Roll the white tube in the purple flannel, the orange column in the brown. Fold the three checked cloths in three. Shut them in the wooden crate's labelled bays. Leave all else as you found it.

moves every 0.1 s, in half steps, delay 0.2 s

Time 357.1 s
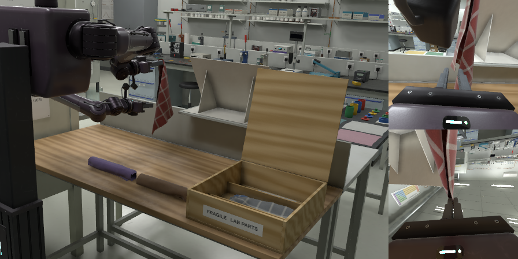C517 R465563740579486559440500580002e456533638 L454614734565511575576500435022e336585683

hold
L502496496
hold
hold
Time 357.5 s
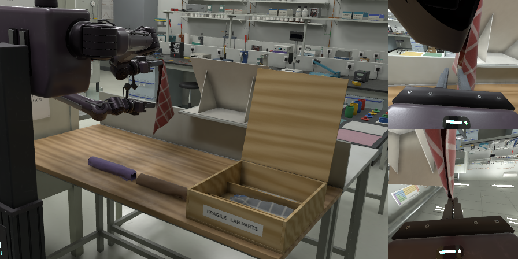C517 R465563740579486559440500580002e456533638 L455614737567511574574500433022e336584684

hold
hold
hold
L498498496
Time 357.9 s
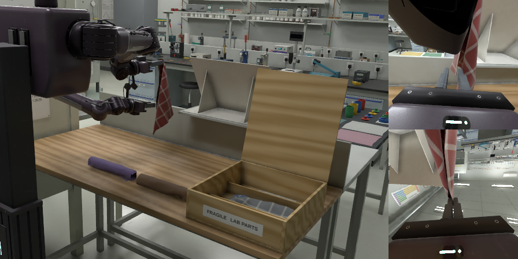C517 R465563740579486559440500580002e456533638 L455614737567511574574500433022e336584684

hold
hold
hold
hold
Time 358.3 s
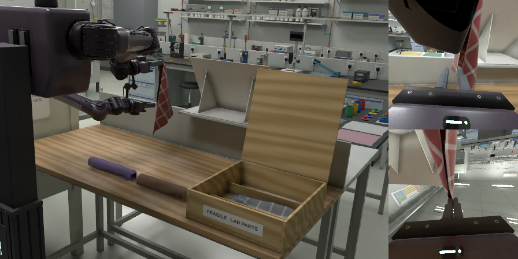C517 R465563740579486559440500580002e456533638 L455614737567511574574500433022e336584684

hold
hold
hold
hold
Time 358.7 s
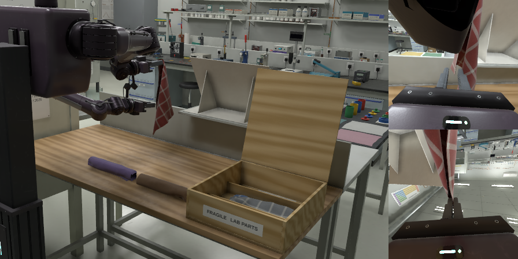C517 R465563740579486559440500580002e456533638 L455614737567511574574500433022e336584684

hold
hold
hold
hold
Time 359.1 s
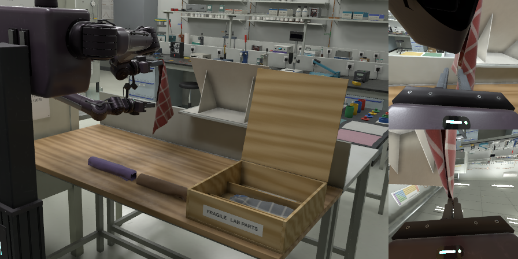C517 R465563740579486559440500580002e456533638 L455614737567511574574500433022e336584684

L502498498
L504498500
L508498505
L510500507
L513502509e520496505
L515502509
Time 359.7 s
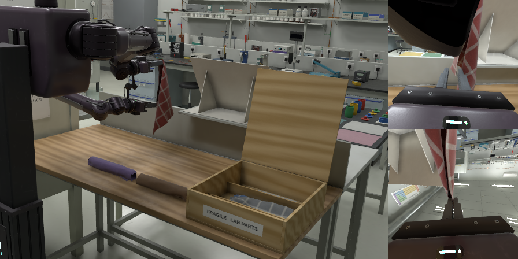C517 R465563740579486559440500580002e456533638 L456614738567511574574500433022e337584684

L515500511
L515500511
L515500513
L513500513
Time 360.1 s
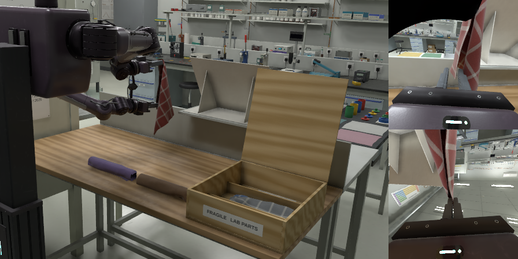C517 R465563740579486559440500580002e456533638 L460615742567510574574500433022e341583685

L511500511
L512500507
L508500505
L504498500
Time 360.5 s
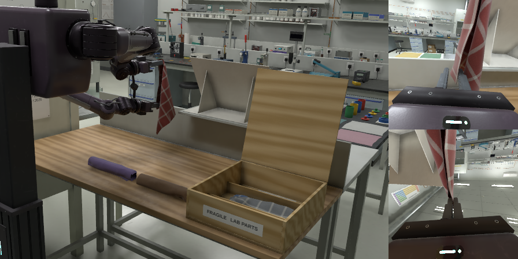C517 R465563740579486559440500580002e456533638 L462616745567510574574500433022e344583685

L502498498
hold
hold
L500498496500500500492
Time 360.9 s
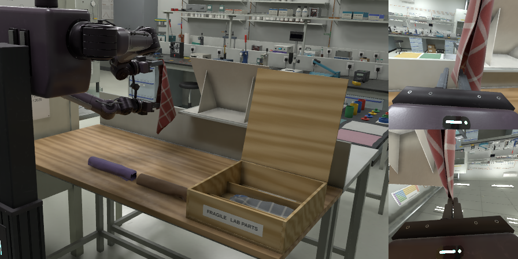C517 R465563740579486559440500580002e456533638 L463616746567511574574500433022e346583684

hold
hold
hold
hold
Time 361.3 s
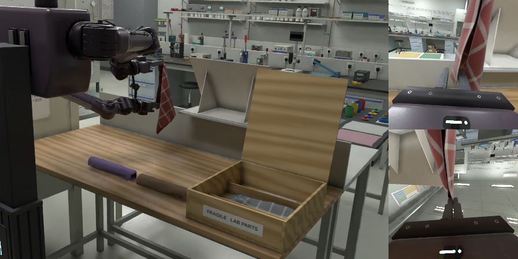C517 R465563740579486559440500580002e456533638 L463616746567511574574500433022e346583684

L498498496500500500494
hold
L500498496500500500497
hold
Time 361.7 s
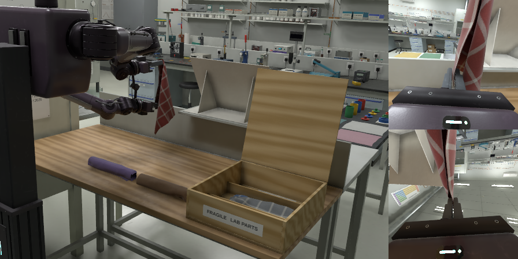C517 R465563740579486559440500580002e456533638 L463616746567511574574500433006e346583684

hold
L500496498
L500496498502500500497
hold
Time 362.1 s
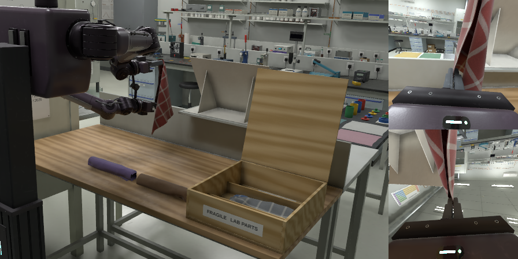C517 R465563740579486559440500580002e456533638 L463616746567511574574500433002e346583684

hold
hold
hold
hold
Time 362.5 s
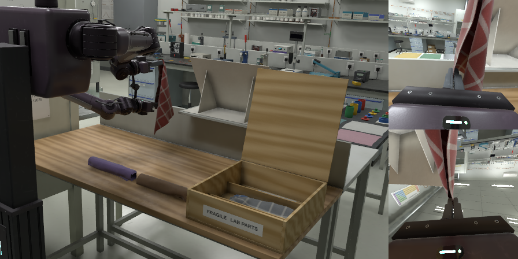C517 R465563740579486559440500580002e456533638 L463616746567510574574500433002e346583684

hold
hold
hold
hold
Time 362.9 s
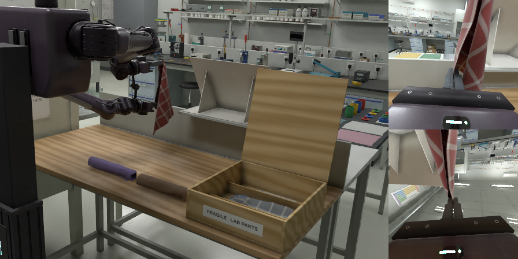C517 R465563740579486559440500580002e456533638 L463616746567510574574500433002e346583684

hold
hold
hold
hold
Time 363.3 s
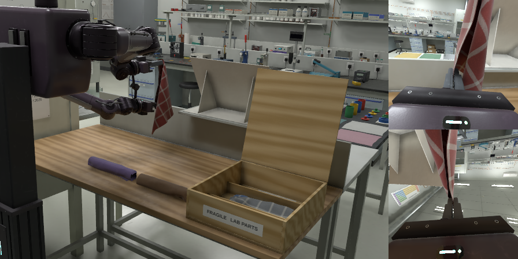C517 R465563740579486559440500580002e456533638 L463616746567510574574500433002e346583684

Re481498507
Re467494512
L498498496
R500498494502500504500e484496505 L496498494502502502500
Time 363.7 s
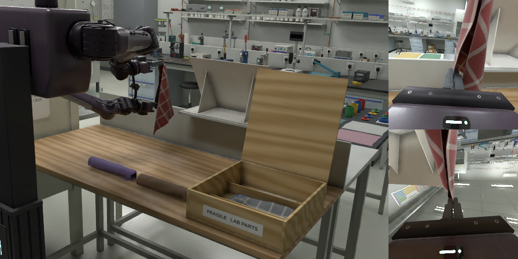C517 R465563740579486560440500580002e455532638 L464616746567510574574500433002e346583684

R505500490502500506500e498498502 L496496494504502504500
R509498487503498512500e516494495 L493492491508504507500
R513500481505496518500 L489492489511504511500
R516500479506494525500 L485490489513506515500
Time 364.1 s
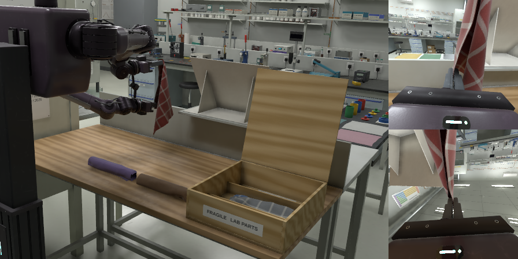C517 R465563740579488560440498580002e453531639 L463616745567510573573503432002e345583685

R516500477508492529500 L483490487515506517500
R516500477508492529500 L481490487517508517500
R514500477506492529500 L481488487517508517500
R514500477506492529500 L481486485515508517500e478478520
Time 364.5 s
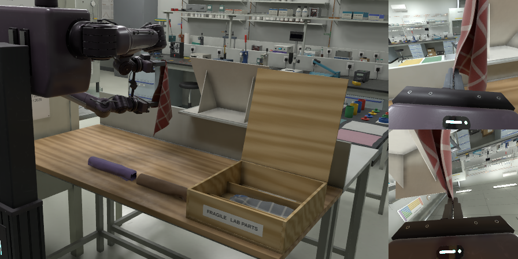C517 R469564736577500564437482576002e463529635 L459614743570511571569518430002e340581687

R516502477508494529500 L481486485513506519500
R518504473508498529500 L479484482510504525500
R520504469506500531500 L478482478508502529500
R521506465504500530500 L476480476506502531500
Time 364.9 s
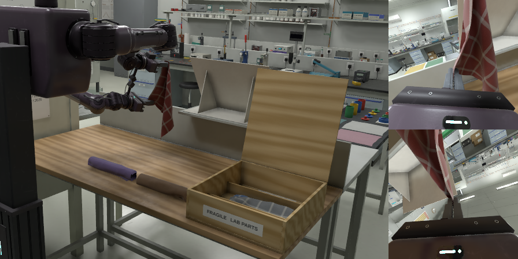C517 R472564732572513568439464571002e474528629 L455612740571514569561535429002e334576691

R519506465506502529500 L476478476506502531500
R517508465506504531500 L478476478504504530500
R517508467504504530500 L478476478504504530500
R515510467502506530500 L480474476504504528500
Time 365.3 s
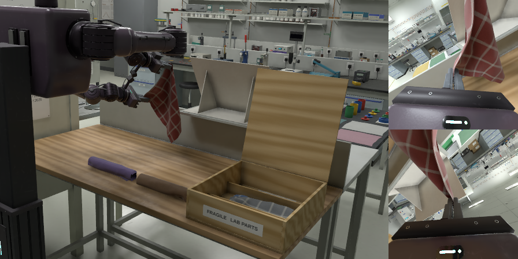C517 R476566725568527568450449570002e483531621 L449608736568527568550551430002e327571694

R513510465504506530500e518524473 L480476474502506528500
R513512463502506528500e516520475 L482472475502508530500
R511510463502508528500 L484472473502508530500
R509510463502510530500 L484474473500508530500
